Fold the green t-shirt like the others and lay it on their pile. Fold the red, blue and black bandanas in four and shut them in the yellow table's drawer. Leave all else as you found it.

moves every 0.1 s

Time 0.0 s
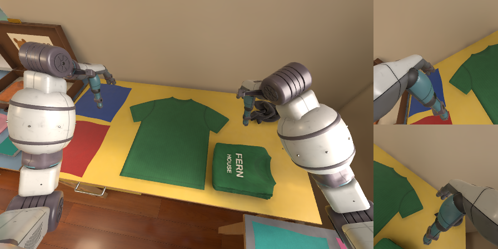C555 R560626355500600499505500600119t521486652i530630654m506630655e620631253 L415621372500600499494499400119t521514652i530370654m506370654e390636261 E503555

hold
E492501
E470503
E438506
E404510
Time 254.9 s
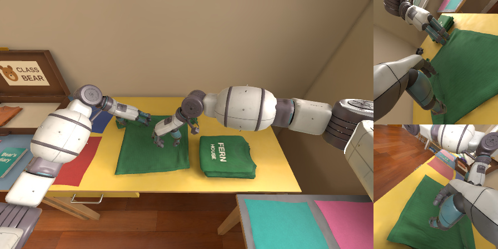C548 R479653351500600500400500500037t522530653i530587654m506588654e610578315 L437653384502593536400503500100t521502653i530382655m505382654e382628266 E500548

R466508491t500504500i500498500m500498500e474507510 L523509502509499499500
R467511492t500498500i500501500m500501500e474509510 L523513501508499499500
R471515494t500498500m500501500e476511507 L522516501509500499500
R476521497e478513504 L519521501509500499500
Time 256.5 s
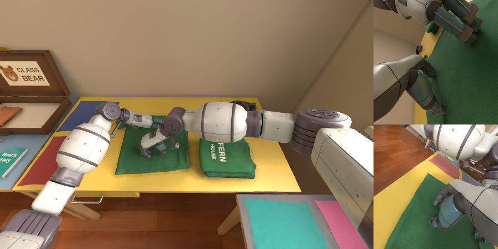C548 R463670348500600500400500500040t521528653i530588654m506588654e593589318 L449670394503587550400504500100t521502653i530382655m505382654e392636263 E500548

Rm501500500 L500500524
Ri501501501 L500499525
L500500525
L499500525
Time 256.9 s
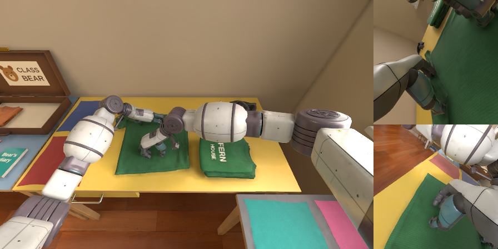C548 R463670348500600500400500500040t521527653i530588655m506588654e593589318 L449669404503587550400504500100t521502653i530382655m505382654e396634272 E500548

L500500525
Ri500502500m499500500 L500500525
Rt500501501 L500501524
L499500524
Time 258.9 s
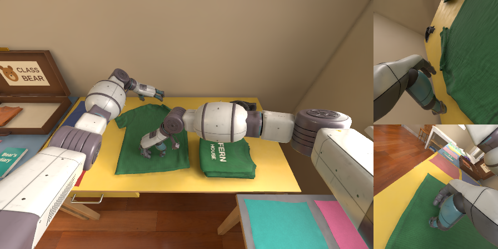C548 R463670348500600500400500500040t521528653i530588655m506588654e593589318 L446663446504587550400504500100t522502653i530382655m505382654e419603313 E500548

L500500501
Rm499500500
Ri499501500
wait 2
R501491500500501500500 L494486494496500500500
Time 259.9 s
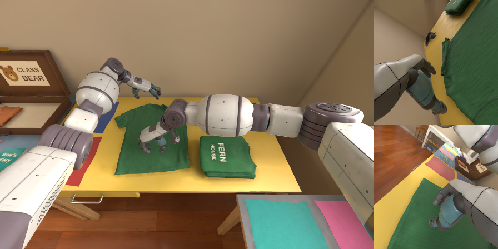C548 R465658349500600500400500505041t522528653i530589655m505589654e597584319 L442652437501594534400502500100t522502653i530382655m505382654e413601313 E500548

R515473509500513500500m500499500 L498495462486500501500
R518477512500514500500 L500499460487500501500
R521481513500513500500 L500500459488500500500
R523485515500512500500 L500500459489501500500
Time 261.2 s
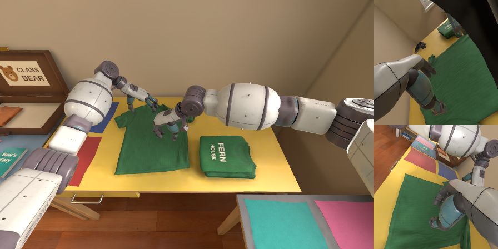C548 R479646358500600500406500534040t521528653i530589655m505588654e611577315 L441652408500600508400500499100t522502653i530382655m505382654e401612299 E500548

R498499501
R496497503501501500500
R493495505502502500500e495509500
R492493507503503501500e494517497
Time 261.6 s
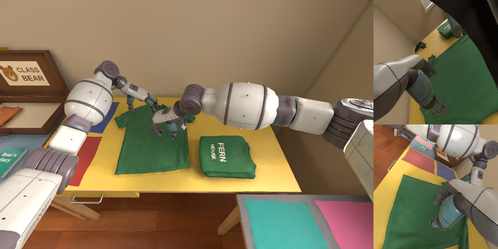C548 R477645360500600502406499535040t521528653i530589655m505588654e610578315 L441652408500600508400500499100t522502653i530382655m505382654e402612299 E500548

R491492510503503501500e492524496
R491489514504504501500e490525495
R491489516504506501500e488530493
R493488519504508502500e487533491
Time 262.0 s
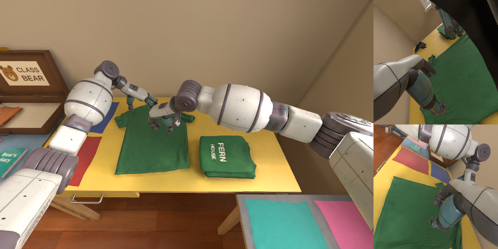C548 R474640366498600506409496541040t521528653i530589655m505588654e606588313 L441651408500600508400500499100t522502653i530382655m505382654e401612299 E500548

R498489522503510502500e486536489
R503489524503512502500e485538486
R509490526503515502500e485538484
R515493527502516501500e485539481
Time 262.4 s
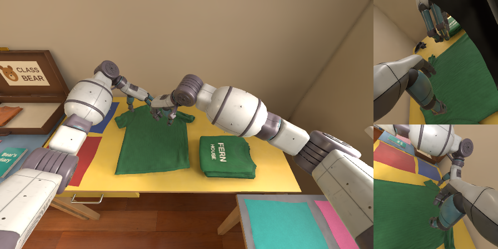C548 R475636376496599510418491557040t521528653i530589655m505588654e600603308 L441652408500600508400500499100t522502653i530382655m505382654e401612299 E500548

R522497527501517501500e484540479
R528500526500519501500e485538478
R535505523499520500500e486537476
R538509521498519500500e486534476
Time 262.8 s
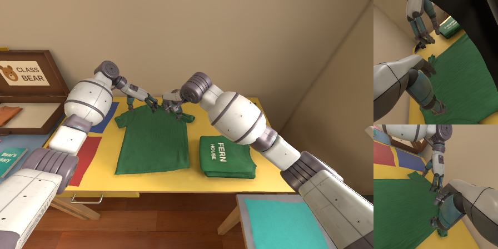C548 R487636386497600509435492576040t521528653i530589655m505588654e594618299 L441652408500600508400500499100t522502653i530382655m505382654e401612299 E500548

R540511517497519500500e487531476
R540515513496518499500e489527477
R539516509496516499500e490524479
R535515506497514499500e492520481
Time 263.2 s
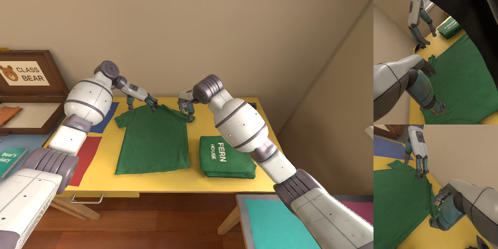C548 R503642390498600503455496589040t521528653i530589655m505588654e590629290 L441651408500600508400500499100t522502653i530382655m505382654e401612299 E500548

R530514503497512498500e493516484
R523511502498509498500e494511489
R515507501498506499500e496507493
R507505500
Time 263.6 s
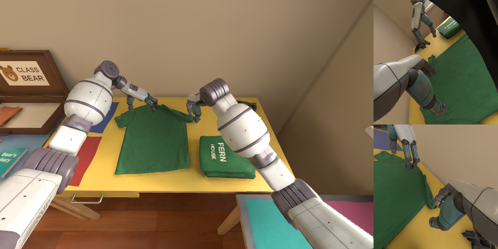C548 R511646391499600500465500594040t521528653i530589655m505588654e587634284 L441651408500600508400500499100t522502653i530382655m505382654e401612299 E500548

R502501501500501499500
R500501500
hold
hold
L507501492t500495500i500504500m500504500
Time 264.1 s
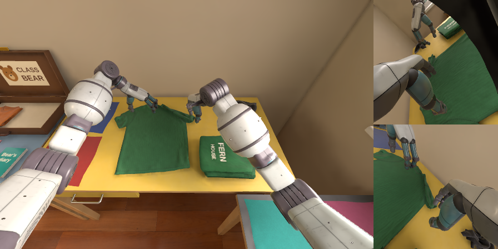C548 R512646391500600500465500594040t521528653i530589655m505588654e587635284 L441651408500600508400500499100t522502653i530382655m505382654e401612299 E500548

L514502484499500500500t500492500i500507500m500508500
L518504478498500500500t499490500i500510500m500510500
L517504479497500500500t499489500i500510500m500511500
L517507480497500500500t500489500i500511500m500511500
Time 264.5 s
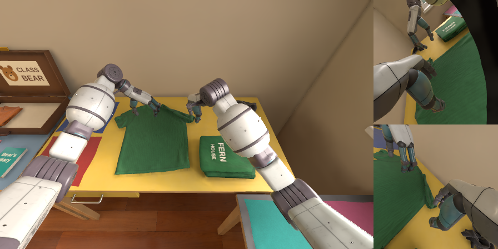C548 R512646391500600500465500594040t521528653i530589655m505588654e587635284 L447652401499600507400499499078t521491653i530393655m505393654e401617295 E500548

R500500500 L517510482497500500500t500498500i500502500m500501500
L516513483497500499500t501487500i500509500m500504500
L515516486497500499500t500499500i500503500
L513519490497500500500t500497500i500503500m500504500
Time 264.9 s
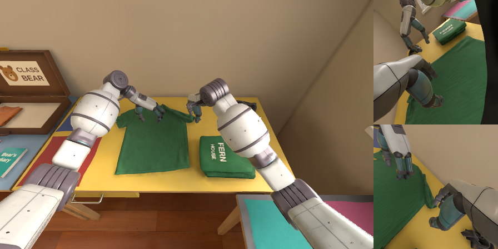C548 R512646391500600500465500594040t521528653i530589655m505588654e587635284 L454657394500600503400500499060t522481653i530402655m506400654e402622291 E500548

L511523494497500500500t500490499i500508499m500505500
L507525497t499500500i500501500m500501500
L505526499t500502500i500498500
L502521500
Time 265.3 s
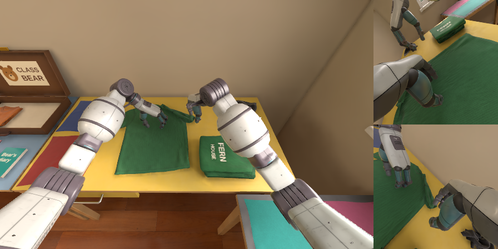C548 R512646391500600500465500594040t521528653i530589655m505588654e587635284 L457667392500600500400500499057t521480653i530404654m506402654e405625289 E500548

L501513500
L500506500
hold
L500502500
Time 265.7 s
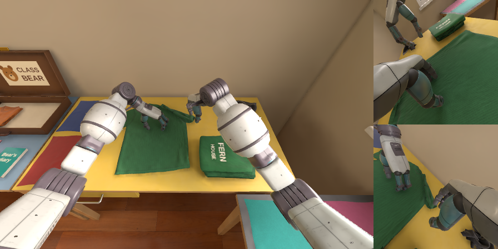C548 R512646391500600500465500594040t521528653i530589655m505588654e587635284 L458670392500600500400500499060t521482653i530402654m506402654e405625289 E500548

hold
Lt500501500
R497501503500503500500t500503500i500497500m500497500
R492502507500507500500t500505500i500495500m500495500 Lm501500501
R488503510501511500500i500495500m500495500
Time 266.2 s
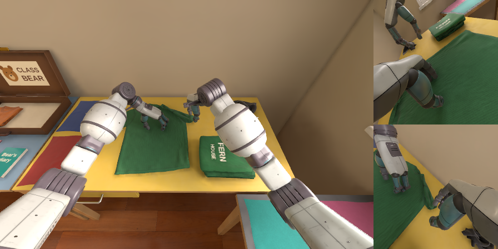C548 R509647393500600500471500596033t521531653i530585655m506584654e585635285 L457670392500600500400500499060t521482653i530402654m506402654e405625289 E500548

R487504511501512500500t500504500i500495500m500495500
R487505510501513500500t500504500i500495500m500495500
R488507510501513500500i500495500m500495500 Lm500499500
R488508510502513500500t500504500i500495500m500495500e482500504 Li500500501
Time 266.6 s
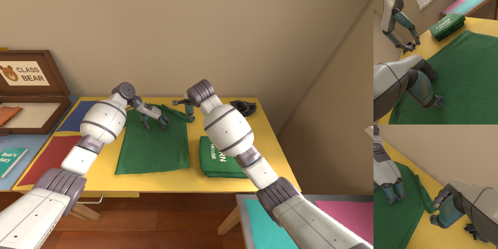C548 R505649397499600501489499599023t521535653i530579655m506578654e576636287 L458670392500600500400500499060t521482653i530402654m506402655e405625289 E500548

R488509510502514500500t500504500i500495500m500495500e490495509
R488508510502514499500t500504500i500495500m500495500e495491513
R490511509501514499500t500504500i500495500m500495500e496490514 Lt500500501m499499500
R490511510501514500500t500504500i500495500m500495500e492492511 Li500499500
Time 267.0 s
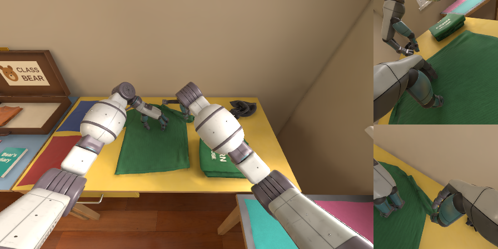C548 R500653401501600503509497600011t522540653i530573655m506572655e573633291 L458670392500600500400500499060t521482654i530402655m506401655e405625289 E500548

R491512509501513500500t500504500i500494500m500495500e486496507
R491512508501511500500t500504500i500494500m500495500
R492513508501509500500t500504500i500494500m500495500
R494514507501508500500t500505500 Li500499499
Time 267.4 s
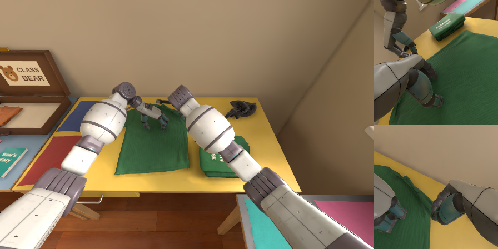C548 R497658404501600504524496597000t522545653i530566655m506566655e567633293 L458670392500600500400500499060t521482654i530402655m505401654e405625289 E500548

R495516506501508499500t500505500 Lt500501499
R497516504501506499500t500505500 Lm501500500
R497517502501503500500t500501500 Lm501501500
R500517500t500508497i499493497m500497498
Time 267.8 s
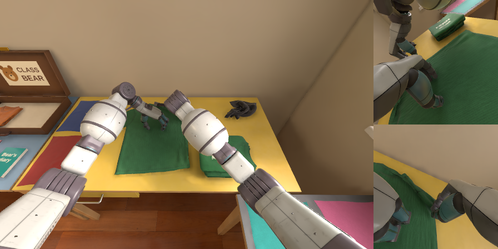C548 R496665405501600504530495595000t522549653i530565655m506564655e562634292 L458670392500600500400500499060t521482653i530401654m506401654e405625289 E500548

R500517500t502519492i499486494m501493496
R501515500t503523491i499484493m501493496
R500512500t502514495i499490496m500497499
R500507500t502514495i499487495m500496499
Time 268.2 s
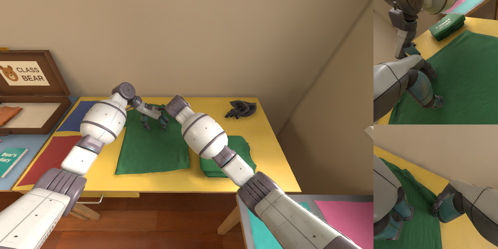C548 R496670405501600505530495595000t521552652i529564655m506561653e561635290 L458670392500600500400500499061t521483653i530401654m506402654e405625289 E500548

Rt504525489i499479491m501493497 Li500500501
R500502500t505530486i499476489m501491496 Lm499500501
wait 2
Lt500500501
Rt505528487i499478490m501494496
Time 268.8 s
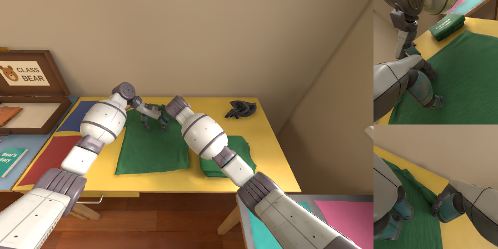C548 R496670405501600505530495595000t520552652i530562655m506559653e561635290 L458670392500600500400500499060t521482653i530402655m505402655e405625289 E500548

R500501502t502508498i500498499m500511503 Lm500499500
R501501503t501468505i501537505m499545506
R501501504t499445503i501555502m499559504
R502502504t501438499i500562497m500558498 Lm500500499
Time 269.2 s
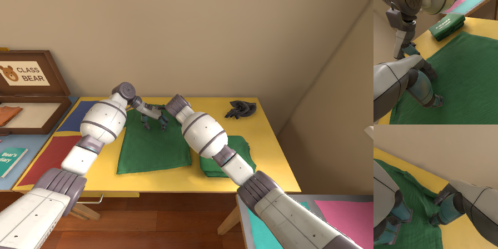C548 R496669407501600505530495595069t520518657i530606659m505609658e561635291 L457670392500600500400500499060t521482654i530402655m505402655e405625289 E500548

R501505503t502441490i499540492m501537494 Li500500499
R501505503t504460487i500515495m501514496
R501503503t502475490i500504499m500501500 Lt500500499
R501500504t501491496i500501500m500497501
